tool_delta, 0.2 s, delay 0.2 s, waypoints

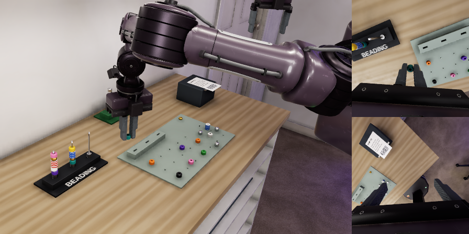R 347 300 1258, 0 100 0, 97 0 24, 110. L -73 519 847, 0 100 0, 85 0 53, 15. Base. Camera 1509, 5 47 88, 99 -11 0

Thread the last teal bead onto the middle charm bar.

R500500500500500499500 L521406470501500450485 B500500500
